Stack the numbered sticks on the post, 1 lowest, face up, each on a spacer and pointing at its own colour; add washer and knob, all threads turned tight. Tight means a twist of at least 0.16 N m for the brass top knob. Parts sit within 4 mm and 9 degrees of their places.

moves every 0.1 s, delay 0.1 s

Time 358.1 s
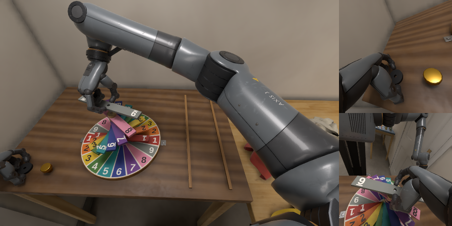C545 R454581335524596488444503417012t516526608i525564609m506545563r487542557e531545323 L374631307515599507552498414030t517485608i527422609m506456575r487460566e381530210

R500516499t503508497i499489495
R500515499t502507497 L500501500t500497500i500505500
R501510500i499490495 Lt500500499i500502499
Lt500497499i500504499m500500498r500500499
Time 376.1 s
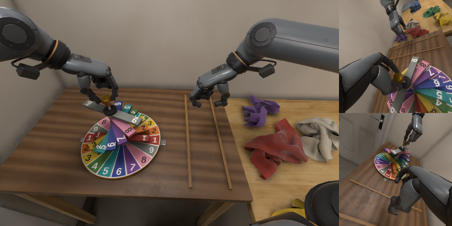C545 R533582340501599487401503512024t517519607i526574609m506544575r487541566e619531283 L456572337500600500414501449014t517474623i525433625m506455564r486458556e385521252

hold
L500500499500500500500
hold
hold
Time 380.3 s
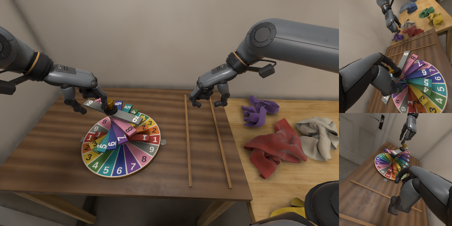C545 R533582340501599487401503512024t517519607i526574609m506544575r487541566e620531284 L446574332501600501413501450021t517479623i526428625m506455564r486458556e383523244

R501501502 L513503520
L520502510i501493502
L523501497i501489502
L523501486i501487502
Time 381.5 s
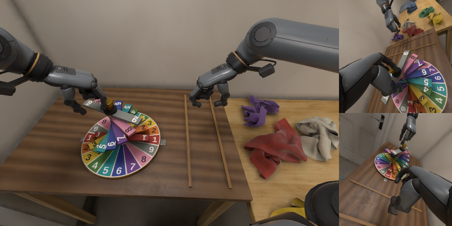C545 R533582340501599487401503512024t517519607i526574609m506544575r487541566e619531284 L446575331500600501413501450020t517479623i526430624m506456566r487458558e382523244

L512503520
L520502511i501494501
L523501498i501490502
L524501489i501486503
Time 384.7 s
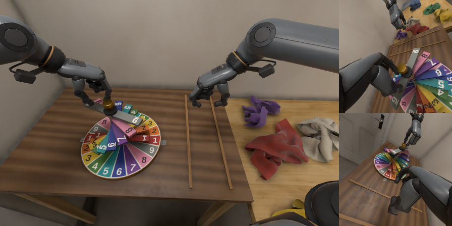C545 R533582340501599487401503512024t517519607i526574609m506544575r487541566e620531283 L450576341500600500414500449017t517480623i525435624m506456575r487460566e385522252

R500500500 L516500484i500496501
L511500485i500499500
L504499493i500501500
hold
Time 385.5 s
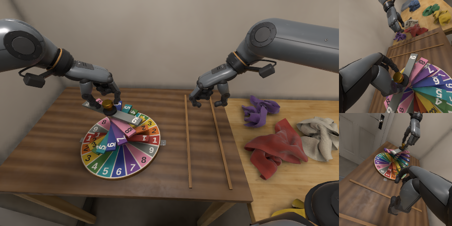C545 R533582339501599487401503512024t517519607i526574609m506544575r487541566e619531283 L455576337500600500414500449021t517480623i526428625m506456575r487460566e385522251

L498501501
hold
hold
hold
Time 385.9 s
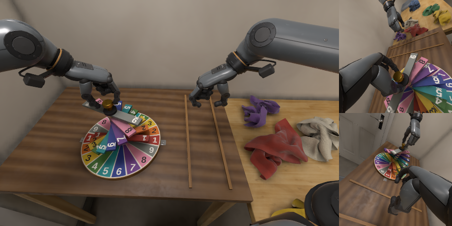C545 R533582340501599487401503512024t517519607i526574609m506544575r487541566e619531283 L455576337500600500414500449021t517480623i526428625m506456575r487460566e385522252

L500500498500482500500t500503500i500497500
L500499498499464500500
L501498496500458500500t500503500i500497500e499490484
L501499497500457500500e500492491
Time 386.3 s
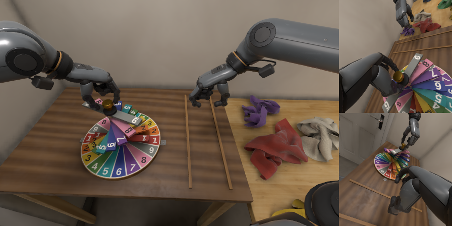C545 R533582340501599487401503512024t517519607i526574609m506544575r487541566e620531283 L454576337500600499436499423025t517482623i526425625m506456575r487460566e385519247

L500500498500456500500
L500501498500453500500
L500500499500452500500
L500500499500451500500e517487529
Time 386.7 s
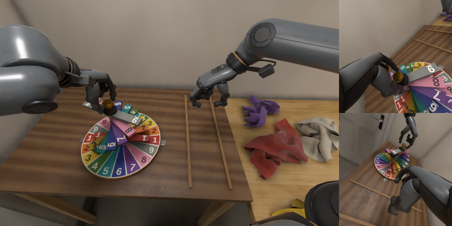C545 R533582340501599487401503512024t517519607i526574609m506544575r487541566e619531283 L454576336500600499490499400026t517483623i526424625m506456575r487460566e386518248

L501500498500450500500
L501499498500450501500
L501500499500450501500e533485537
L501500499499450501500
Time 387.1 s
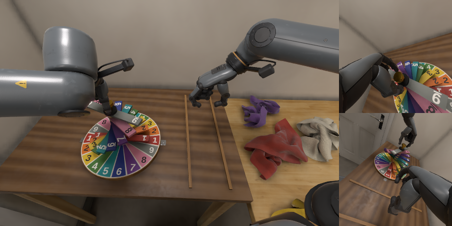C545 R533582340501599487401503512024t517519607i526574609m506544575r487541566e619531283 L454576335501600500567500426026t517483623i526424625m506456575r487460566e398511266

L502500498499460501500
L502500498499480501500
hold
L499500499
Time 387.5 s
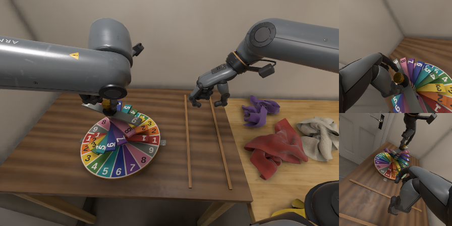C545 R533582340501599487401503512024t517519607i526574609m506544575r487541566e619531283 L455576334500600500593500464026t517483623i526424625m506456575r487460566e405509273

L499500500500500500500
hold
hold
hold
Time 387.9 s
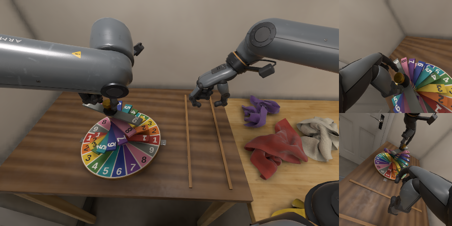C545 R533582340501599487401503512024t517519607i526574609m506544575r487541566e619531283 L455576335500600500593500464026t517483623i526424625m506456575r487460566e406509273

Lt500497500i500502500
Lt500492500i499508500
Lt500488500i499512500
Lt500489500i499512500
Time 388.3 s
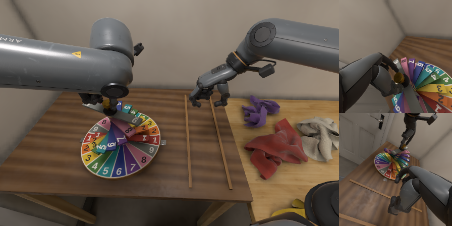C545 R533582340501599487401503512024t517519607i526574609m506544575r487541566e619531283 L455576335500600500593500464019t517479623i526429625m506456575r487460566e406509274

Lt500500499i500501500
L499500500499504500500t501492498i499508497m500500498r500500499
L499501500499520500500t502485496i499515494m500500497r500500497
L499500501500536499500t501491498i499508497e476504476
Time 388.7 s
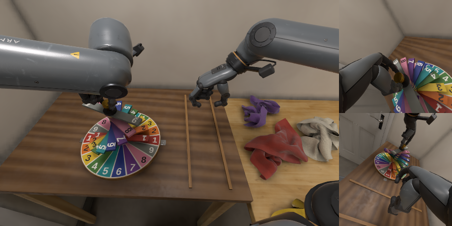C545 R533582340501599487401503512024t517519607i526574609m506544575r487541566e619531283 L455576335500600499588500452014t516475623i525434625m506456573r487460565e403510271

L499500500500544499500t501489498i499510497m500500497r500500497
L499500500501546500500t502488498i499511497m500500497r500500497
L500500501501546500500t502486497i499515496m500500497
L500500501500546499500t502485496i499518495m500500497r500500497e477512466
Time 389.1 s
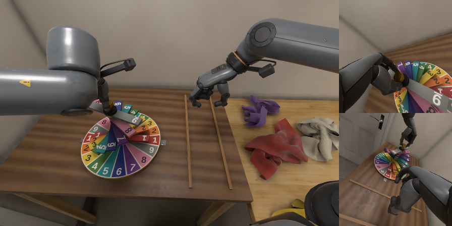C545 R533582340501599487401503512024t517519607i526574609m506544575r487541566e619531283 L454576335500600500546500411013t517474623i525433625m506456570r487460562e394513261

L500500501500546499500t502483495i498520493m500500497r500500497
L501500500500546499500t503480494i498523492m500500497
L501500500500545499500t503479493i498525490m500500497r500499497
L501500500500544499500m500500497
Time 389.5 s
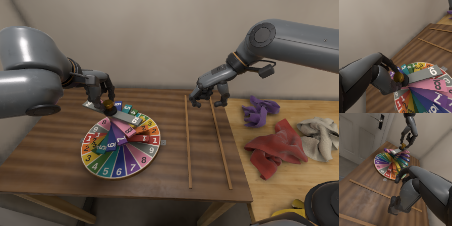C545 R533582340501599487401503512024t517519607i526574609m506544575r487541566e620531283 L454576336499600500471500404011t515472623i525433625m506456566r487459558e385519247

L501500500500543500500m500499498
L501500500500542500500t505480494i498524491m500499498r500499499
L501500500499543500500
L501500500499544500500
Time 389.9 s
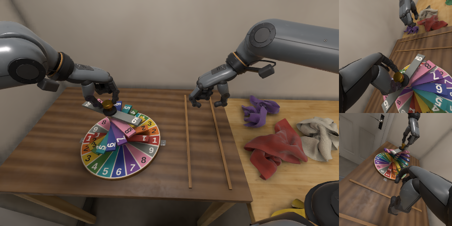C545 R533582340501599487401503512024t517519607i526574609m506544575r487541566e619531283 L455576337499600501424500435012t515472623i525433625m506455564r487458557e384520248

L501500499499534499500
L501500498499519499500
L500500498499511500500i498525490r500499500
L500500498499509500500
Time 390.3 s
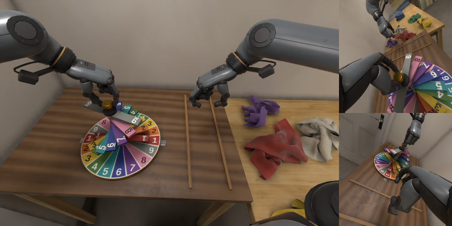C545 R533582340501599487401503512024t517519607i526574609m506544575r487541566e619531283 L456576337500600501404500472012t515472623i525433625m506455563r487458557e386524256

L500500498499508500500
L500500498499508500500
L500500498499513500500
L500500498499520501500
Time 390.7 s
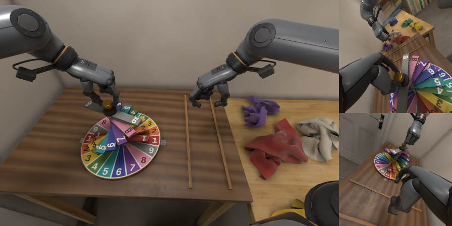C545 R533582340501599487401503512024t517519607i526574609m506544575r487541566e619531283 L456576337500600501401500489012t515472623i525433625m506455563r486457557e387526260

L500500498499519501500
L499500498498513500500t506479494i498524491
L499500498499509500500
L499500498499508500500
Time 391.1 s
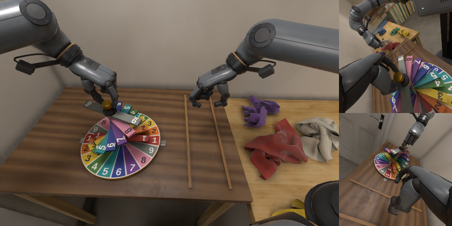C545 R533582340501599487401503512024t517519607i526574609m506544575r487541566e619531283 L456576337500600501401500511012t515473623i525433625m506455563r486457557e389528266

L499500498499508500500
L499500498499508500500
L499500497499513501500
L499500497499520501500e511502516
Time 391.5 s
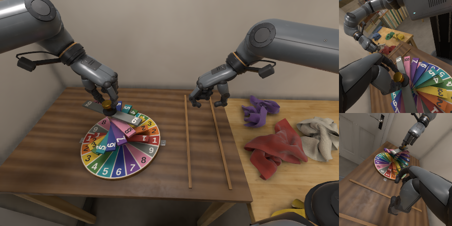C545 R533582340501599487401503512024t517519607i526574609m506544575r487541566e619531283 L456576337500600501402500522012t515473623i525433625m506455563r486457557e390529268

L499500497499524501500
L499500497499525500500t507479493i498525490
L499500497499525500500
L499500497499525501500e515502516
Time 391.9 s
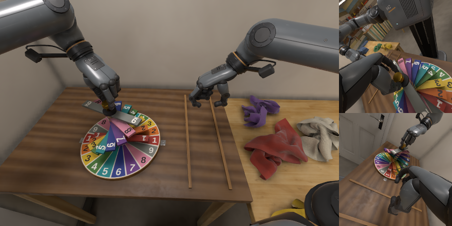C545 R533582340501599487401503512024t517519607i526574609m506544575r487541566e619531283 L457576337501600501419500558012t515473623i525433625m506455563r486457557e396531277

L499500497499525501500
L499500497499525501500e516498514
L498500497499525501500
L498500497499525501500e515499512
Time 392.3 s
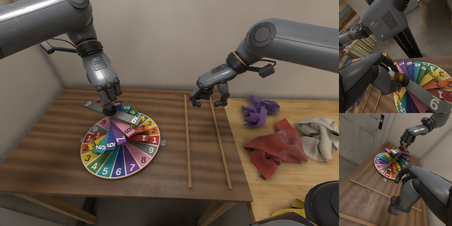C545 R533582340501599487401503512024t517519607i526574609m506544575r487541566e619531283 L457576336500600501442500582012t515473623i525434624m506455563r486457557e401531282

L498500497499524501500
L497500497500524501500
L497500497500525501500t508477493i498524491e512495507
L497500498499525501500e515482504
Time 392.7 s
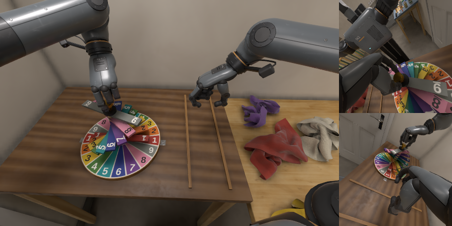C545 R533582340501599487401503512024t517519607i526574609m506544575r487541566e619531283 L457576336501600501480499598013t515474623i525434624m506455563r486457557e408530287

L497500498499525501500e517474502
L496500498500524501500e516474500
L496500498500517501500e511482499
L495500499499508501500e505493500
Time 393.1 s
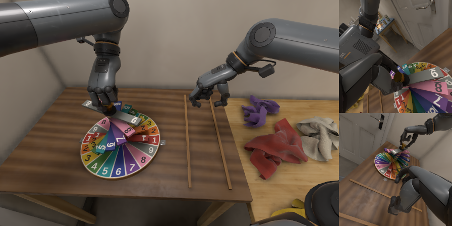C545 R533582340501599487401503512024t517519607i526574609m506544575r487541566e619531283 L457576335501600501511499599013t519474623i525434625m506455563r486457557e413522288

hold
L495500500t503476493i498523491
hold
L495500499500506501500e503494499
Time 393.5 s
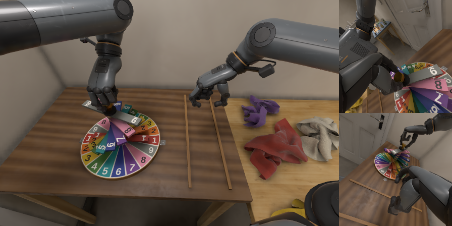C545 R533582340501599487401503512024t517519607i526574609m506544575r487541566e619531283 L457576335501600500515499599013t518475623i525434625m506455563r486457557e415521288

L495500498500516501500e507488498
L495500498499515501500e506491499
L495500499499507501500e503496500
L495500500
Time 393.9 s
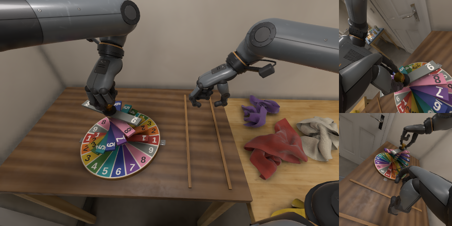C545 R533582340501599487401503512024t517519607i526574609m506544575r487541566e619531283 L457576335501600500531500595014t519475624i525435624m506455563r486457557e416517287

Lt501475492
L498500500500500500500
hold
hold
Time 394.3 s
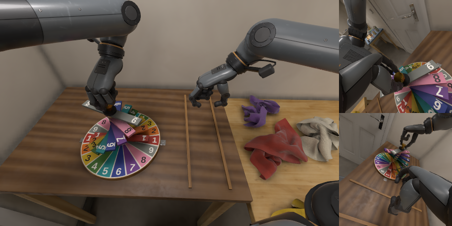C545 R533582340501599487401503512024t517519607i526574609m506544575r487541566e619531283 L458576335502600501531499595014t519475624i525435624m506455563r486457557e417517287

hold
hold
L499500500500500500500
hold
hold
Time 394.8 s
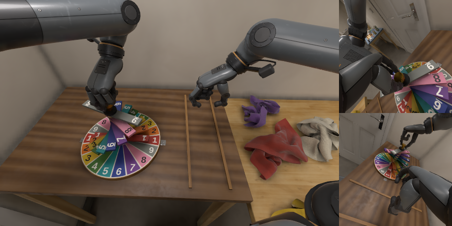C545 R533582340501599487401503512024t517519607i526574609m506544575r487541566e619531283 L458576335502600501531499595014t519475623i525434624m506455563r486457557e417517287

hold
L497500500500499501500t500485496i499514496
L496500500499498502500t500498500i500502500
L496500500t500501500i500499500
L496498500t501501500i500499500
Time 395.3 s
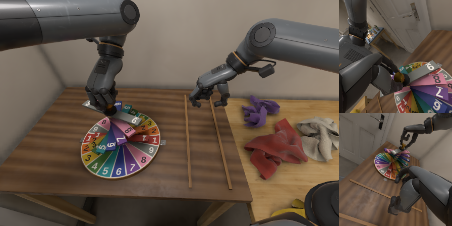C545 R533582340501599487401503512024t517519607i526574609m506544575r487541566e619531283 L457576335501600500529499596015t518476624i525434625m506455563r486457557e417517287

L497491500t501501500i500498500e503492497
L498482498t501501500i500497500e507482494
L497474491t500506500i501492500m500501503r500501503e505473487
L493469484500500501500t499511500i501488500m500500506r500501505e501469480
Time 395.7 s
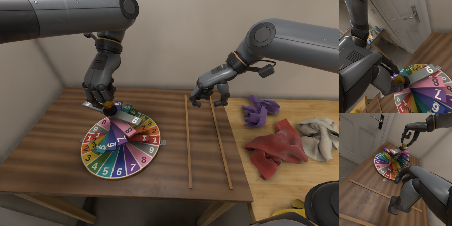C545 R533582340501599487401503512024t517519607i526574609m506544575r487541566e620531283 L456571334501600500529500596019t519478624i526431625m506455563r486457557e419510284

L487470475500501501500t499514500i502485500m500500506r500501505e493470473
L483474469500502501500m500500506r500501505e488473469
L485480473m500500505r500501505e490479473
L490486482499501500500t499502500m500501505r500501504e495486482
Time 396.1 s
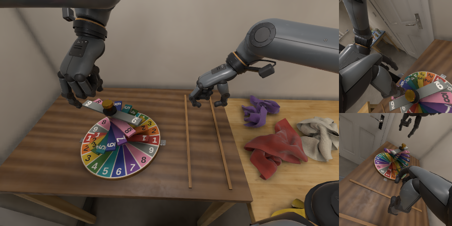C545 R533582340501599487401503512024t517519607i526574609m506544575r487541566e619531283 L451560325499600501531499595038t518491624i527417625m506456570r487458562e416500275

L496493492r500501503e499493492
Lm500500502
hold
hold
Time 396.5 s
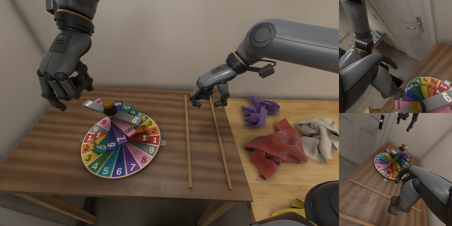C545 R533582340501599487401503512024t517519607i526574609m506544575r487541566e619531283 L449556320500600500532500595041t517493624i527415625m506456574r487460566e415497270

L499500499
hold
hold
hold
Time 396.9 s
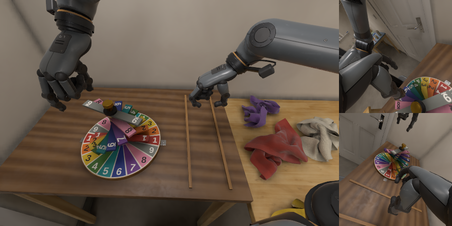C545 R533582340501599487401503512024t517519607i526574609m506544575r487541566e620531283 L449556320499600500532500595041t517493624i527415625m506456575r487460567e415497270

hold
hold
hold
hold
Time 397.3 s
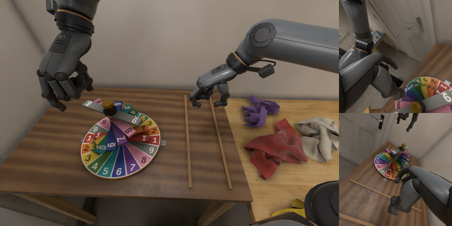C545 R533582340501599487401503512024t517519607i526574609m506544575r487541566e619531283 L449556320499600500531500595041t517493624i527415625m506456575r487460567e415497270

hold
hold
hold
hold
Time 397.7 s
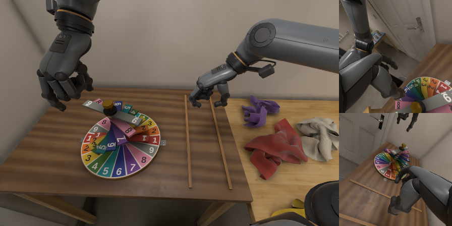C545 R533582340501599487401503512024t517519607i526574609m506544575r487541566e619531283 L449556320499600500531500595041t517493624i527415625m506456575r487460567e415497270

done
